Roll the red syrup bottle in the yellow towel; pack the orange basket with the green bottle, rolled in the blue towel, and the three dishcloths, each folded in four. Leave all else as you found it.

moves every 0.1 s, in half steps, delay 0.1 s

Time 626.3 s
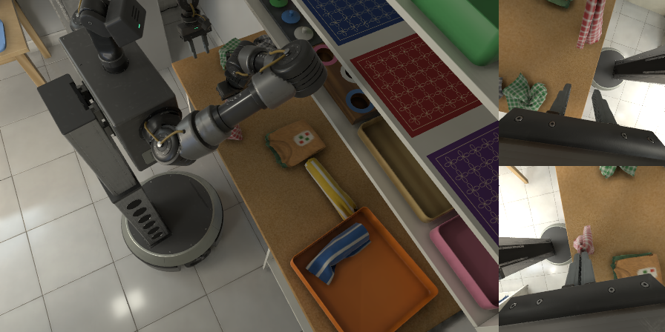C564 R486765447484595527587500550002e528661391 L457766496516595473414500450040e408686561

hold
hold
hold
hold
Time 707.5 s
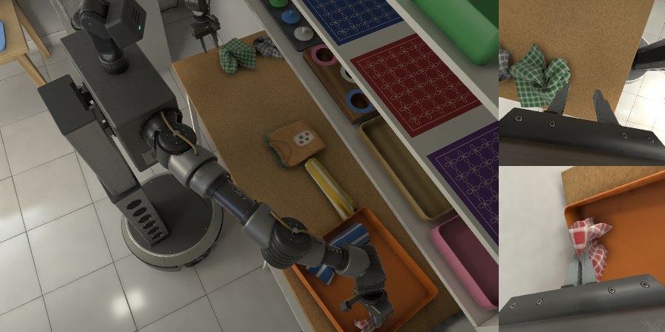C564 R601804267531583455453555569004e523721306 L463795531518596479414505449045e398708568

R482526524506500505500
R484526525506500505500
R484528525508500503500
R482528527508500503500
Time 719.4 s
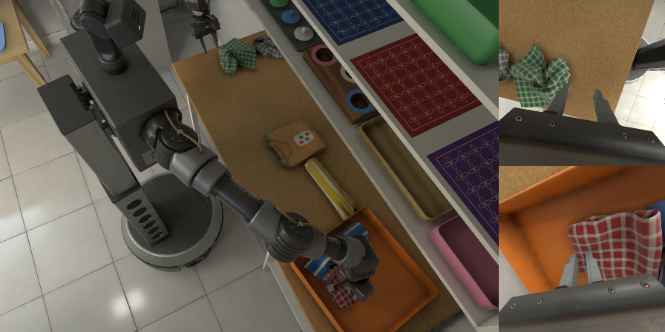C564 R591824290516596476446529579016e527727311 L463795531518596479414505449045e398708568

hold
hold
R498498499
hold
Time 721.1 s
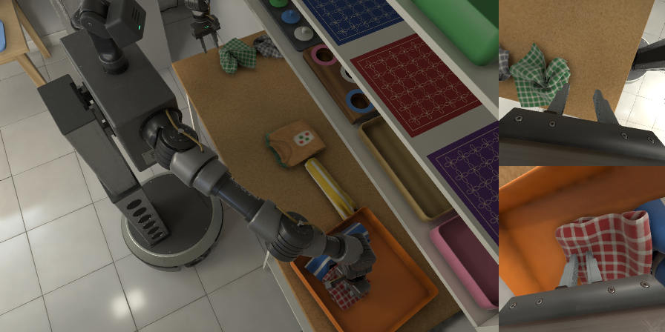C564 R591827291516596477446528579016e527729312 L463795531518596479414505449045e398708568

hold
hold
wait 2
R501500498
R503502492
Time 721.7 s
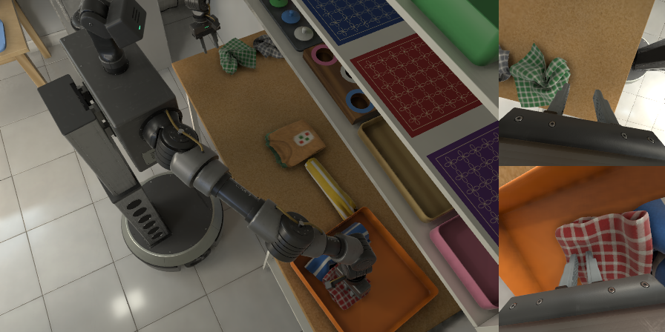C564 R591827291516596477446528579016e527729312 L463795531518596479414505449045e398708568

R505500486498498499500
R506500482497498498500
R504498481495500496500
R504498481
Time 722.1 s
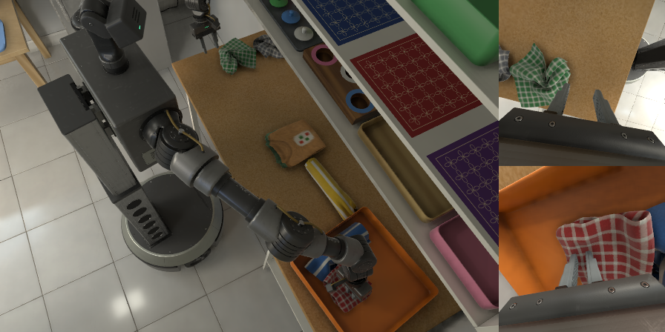C564 R592827289517596476445529578016e527729312 L463795531518596479414505449045e398708568

R504498481497500498500
R506498482497500498500
R505498484495500496500
R505498484
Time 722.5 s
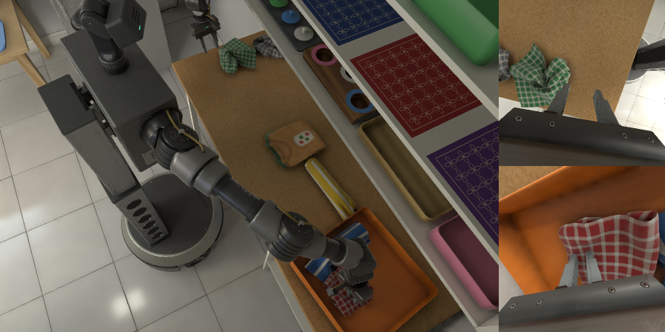C564 R593827285519595473446532578016e527730313 L463795531518596479414505449045e398708568

R504500481497500498500
R507500480497500498500
R506500482495500496500
R508500483
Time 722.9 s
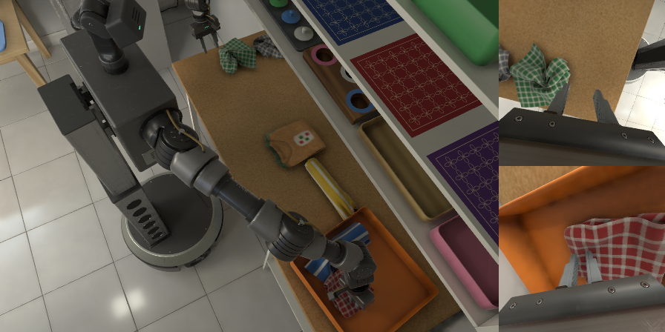C564 R594827281520594471447535577016e527731313 L463795531518596479414505449045e398708568

R506500482497500498500
R504502488
R501500496498500499500
R500500500
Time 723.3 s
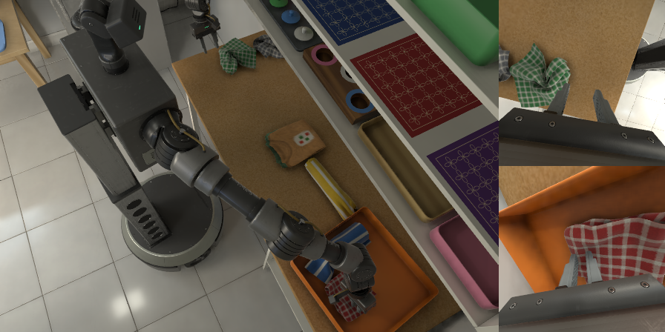C564 R595827279521593470447537576016e528732314 L463795531518596479414505449045e398708568

hold
hold
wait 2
R499486502 L500500503500498500500
R499468504 L498500506500496500500
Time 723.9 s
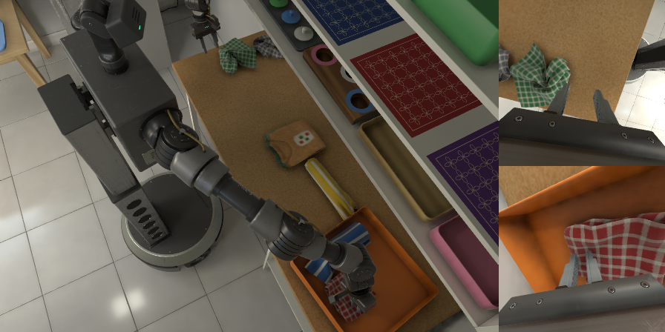C564 R595827279521593470447537576016e528732314 L463795531518596479414505449045e398708568

R497448510501502498500 L497500510500494500500
R492434517502502494503 L496500512501494498497
R483426530508506489500 L496500515501492498500
R473422542514510485505 L497500518501490498500
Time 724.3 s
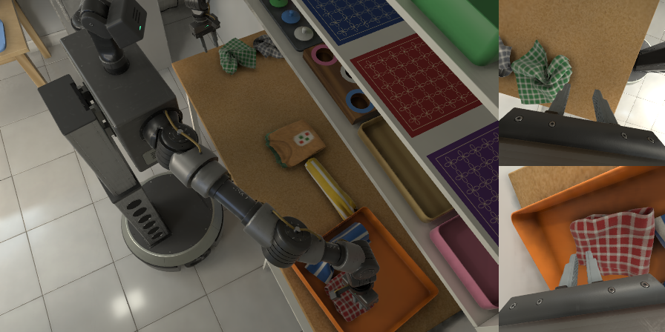C564 R593814282524593471450538578016e521722304 L463796533520596480417506445042e396708569

R462426554516512482500 L498500519503490500500
R455434564517512480503 L498500519503490500500
R455450574520514483500 L500500517503490500500
R458464579524516488500 L500500517501490498497
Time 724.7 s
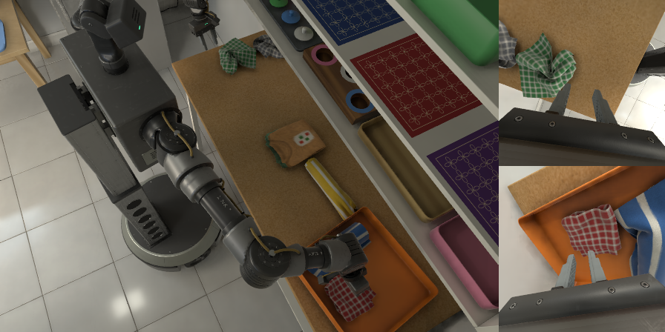C564 R586802292533592478460535585024e510717294 L463796536521596483420507440042e394708569

R461474586526518492500 L500500517500490500500
R461482588528520496505 L500502517500488500500
R460486593528520499500 L500500517501490498500
R459488594530520500503e486502492 L500500517501490498500
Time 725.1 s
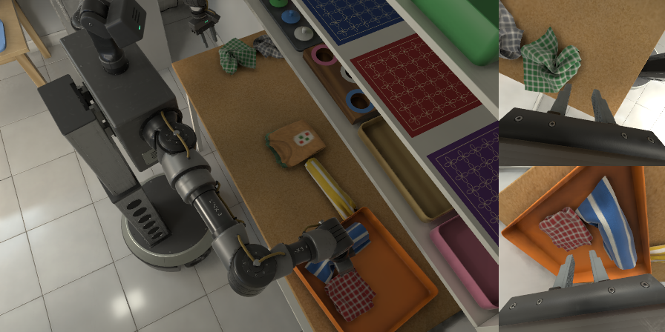C564 R578797309537592489473521594029e502714288 L462796540523596485425507434039e392709569

R459490597530518500500e489504494 L501500518503490500500
R461494598528520499500e497506498 L501502518503490500500
R462498597523522502500 L501502516503490500497
R462502594520524507500 L501502516500490500500
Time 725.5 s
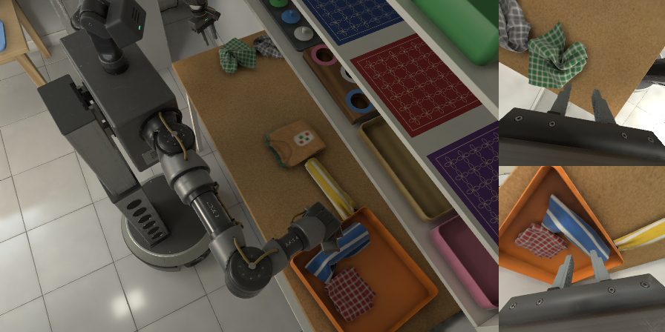C564 R569794330537593503489501599032e501715288 L463796543524596488430509429039e391709570

R461502596517524510500 L502502517500490500500
R463502592514524511500 L502502517501490498500
R463500592513524512500 L502502514501490498500
R462500594513524512500 L502500514503488500500
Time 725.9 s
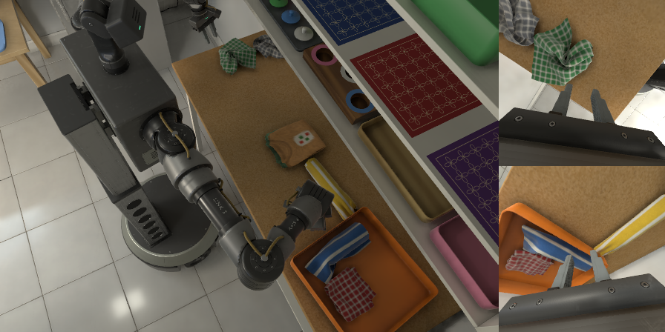C564 R562795349532595507506491599032e510716294 L463796547526596490436509424036e390709570

R462500594514526511500 L502500514503490500500
R462502594514526511500 L505502514501490498497
R462500594514526511500 L505502514501490498500
R462500594512524511500e560502563 L504502515500490500500
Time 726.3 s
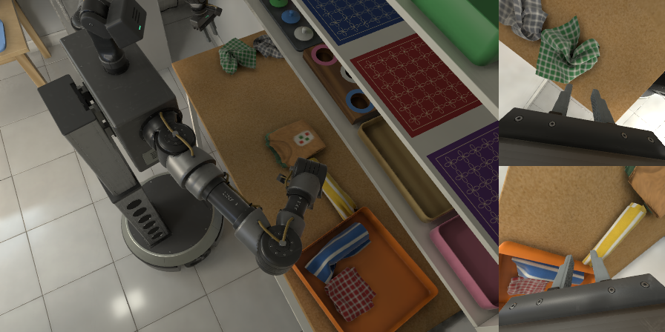C564 R554795368526596511525482595032e521717303 L464797549527596493441511420033e390710570

R460502590507524510500e563500573 L503502512502490501500
R459502592506526509500 L503502512501490498500
R457504590506526509500e563482593 L504502511501490498500e497500500
R457506590506524509500e558464599 L503502512498490499500e498498499
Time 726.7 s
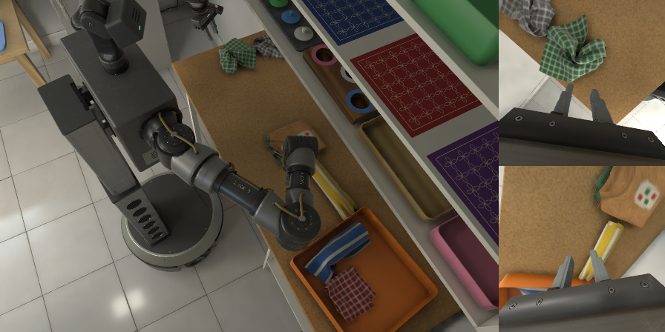C564 R546795387522597512542480589032e534716320 L465797552528596496447511416033e389710570

R458504589507524508500e552452607 L506502512498490499500
R460506580504524508500e544462608 L504502511498490499500
R473502552504516505500e526476572 L504500505
R488502519
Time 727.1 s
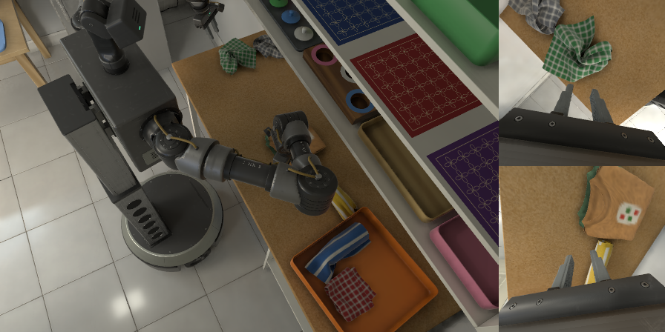C564 R539796402519597511555479581032e542709340 L465798554528596496453511413033e390710570

hold
hold
hold
R500500503 L500500503
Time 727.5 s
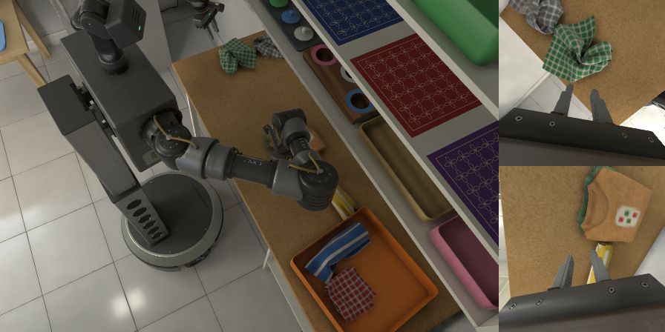C564 R538796402519597512556479580032e542709340 L466797554528596496453511413033e390710570

R497500510500502500500 L499502504500498500500
R483500540502510504500e514486548 L502502507501496498500
R468500569505518506500e520474593 L504504511500492497500
R460502590507524508500e521478616 L506506515498490496500
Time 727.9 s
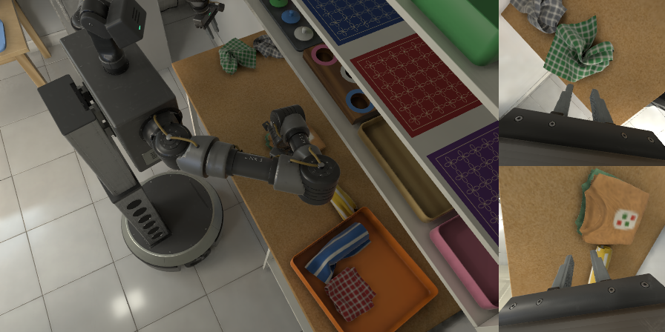C564 R536796407518598512560479578032e543708343 L466797554529596497454511412033e390710570

R460506593507526508500e515492609 L508508516497488498500
R459508594511528508500 L508506513498490499500
R461506591512528507500 L508504509498490499500
R463508590512528507500 L507506508500490497500
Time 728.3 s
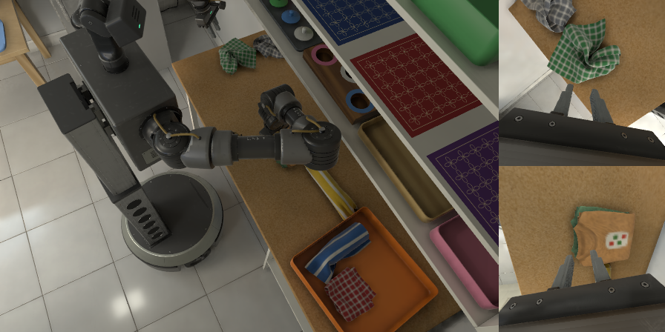C564 R528798426516598515574478564032e547706365 L467799558531595498461510408033e390711570

R461508591514528505500 L508506509500490497500
R461510596515528506500 L508508513498490499500
R462510594512528507500e486510585 L508510513497490498500
R463510592512528507500e481510588 L509510512497490498500
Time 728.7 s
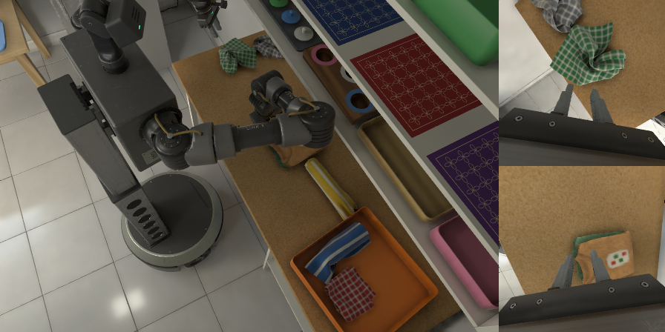C564 R521799444515597521586477546032e546709384 L469800560532595499468510406033e390712570

R464510588514528505500e479516582 L508510509498490499500
R464512588515528506500e478522576 L510506510498490499500
R467514590515528506500 L510510510500490497500
R471512591517528508500 L512510511500490497500
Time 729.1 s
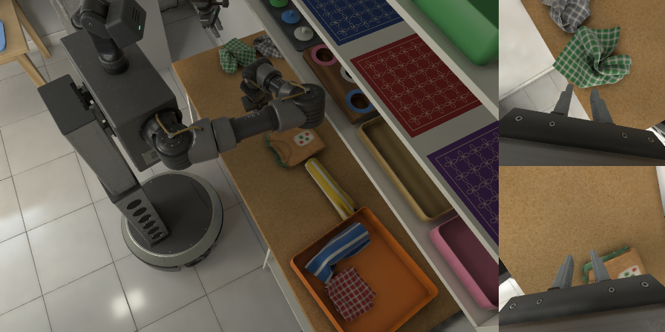C564 R513802465515595527595478523032e540713405 L471802562534594500476509403033e391714570

R473514592517528508500 L510512510498490499500
R479514594517528508500 L510510510498490499500
R483514595517528508500 L511510508497490498500
R487516593517528508500 L512510511498490496500
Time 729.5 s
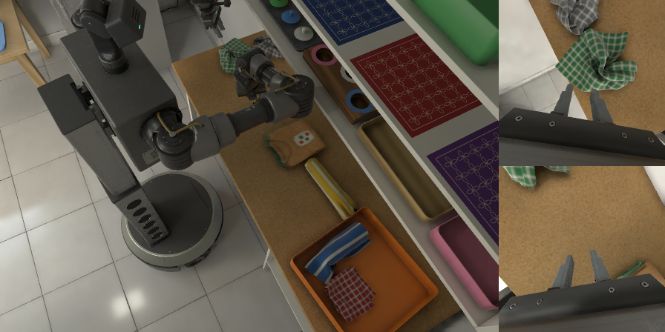C564 R509805481516593534598481504032e536718414 L473805564534594501482508402033e392716569

R490518593517528508500 L513512510500490497500
R495518594517528508500 L513512510498490499500
R493520595517530508500 L514512508498490499500
R495522594518530506500 L513512510498490499500
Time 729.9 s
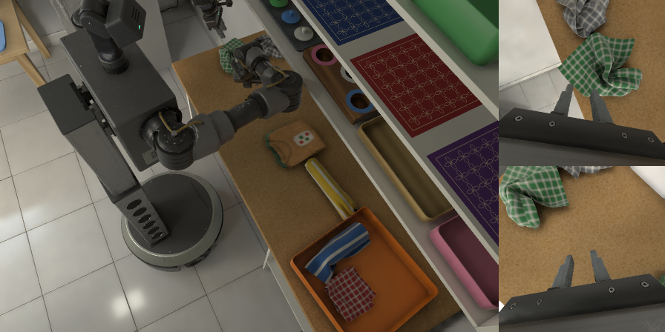C564 R507809503519589541597489480032e527727427 L476807566536593503490507401033e395718569

R495522594518528506500 L513512510498490499500
R496524592515526506500 L511512508497490498500
R496526592513524510500 L514512508498490496500
R497528583513522510500e442528547 L512512507500492497500
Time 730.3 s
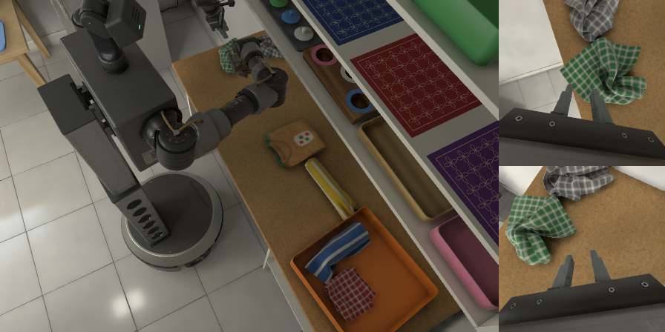C564 R505814522522586546592497461032e516735437 L479810568537593504497505400033e396721569

R502526574511520508500 L511510506498492499500
R502522557509516504500 L509508504498494499500
R503514542508512503500 L508506503
R502508521 L504502501500498500500
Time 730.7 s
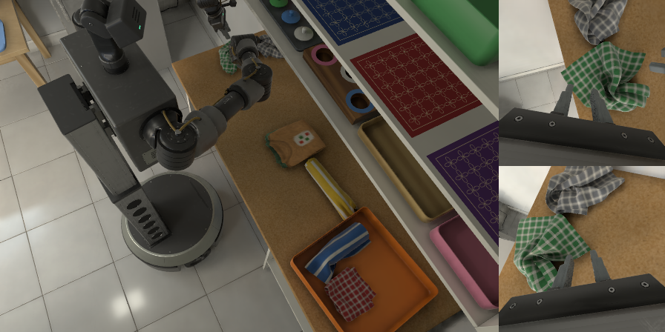C564 R505819534524584548587504450032e506739444 L480812569537593504501504400033e398722568

hold
hold
hold
hold
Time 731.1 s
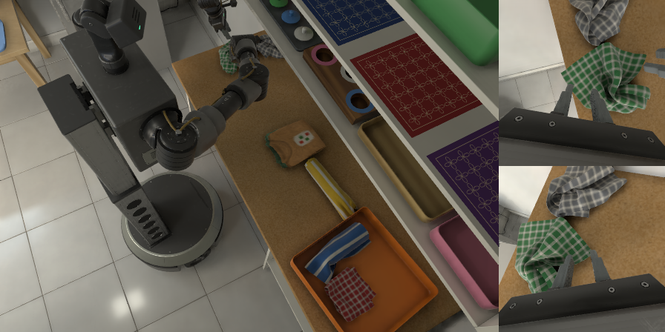C564 R506819535524584549586505450032e505740444 L481812569537593505501504400033e398722568

R512508504500500500505
R522516507500500500506
R522524507 L500500500
R512528504
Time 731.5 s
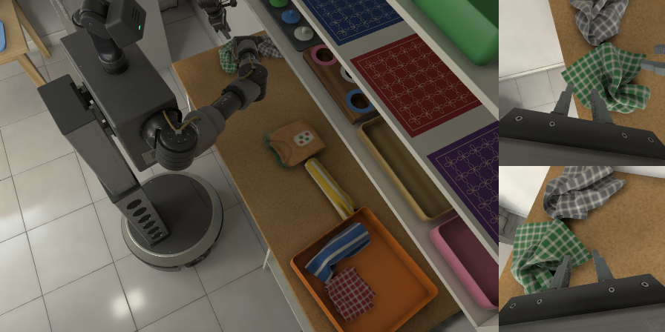C564 R509822536524584549586505450038e504741445 L481812569537593505501504400033e398722568

R505534504
R500532503
R499522502
hold
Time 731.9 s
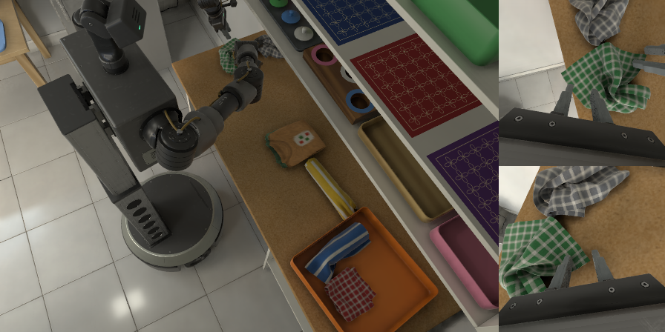C564 R509828537524584549586505450038e500745445 L481812569537593505501504400033e398722568

hold
hold
hold
R500500500500500497500
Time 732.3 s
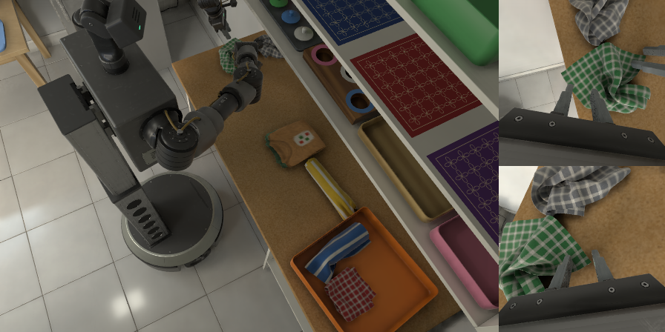C564 R509828537524584549586505450038e500746445 L481812569537593505501504400033e398722568

R500502503496502492500
R500504503496504492500
R499504502498502493500
R502506501
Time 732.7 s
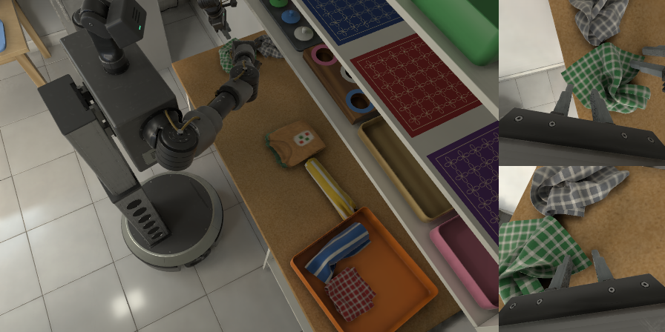C564 R509829537528584547586500449038e497746447 L481812569537593505501504400033e398722568

R502506501500500500500
R502506501499500502494
hold
hold
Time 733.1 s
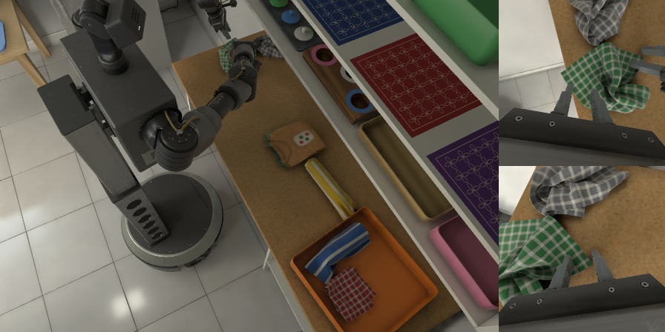C564 R509829537528584547586500449032e496746448 L481812569537593505501505400033e398722568

hold
hold
hold
hold
hold
R503506500
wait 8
R503508500
hold
R501506498
hold
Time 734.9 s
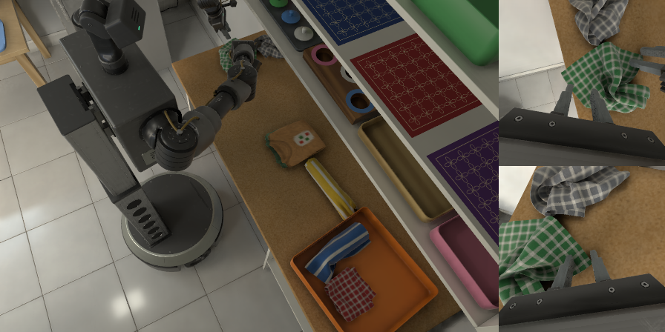C564 R509829537528584547586500449032e496746448 L480812569537593505501505400033e398722568

hold
R503508500
hold
R501506498
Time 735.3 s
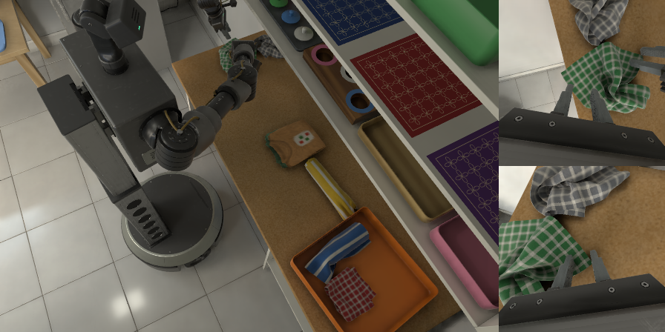C564 R509829537528584547586500449032e496746448 L480812569537593505501505400033e398722568

hold
hold
R503508500
hold
